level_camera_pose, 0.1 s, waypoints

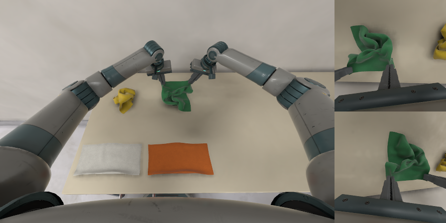R 143 588 630, -30 92 27, -95 -30 -2, 2. L -26 587 623, 13 95 29, -99 15 -4, 2. Base. Head 0 55. Camera 1489, 0 82 57, 100 0 0
R536647407470592527405470498002 L494647406513595529401515496002 B500500500 E500500

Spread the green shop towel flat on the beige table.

R536629397478588543403476498000 L493629395519588544402522498000 E498499
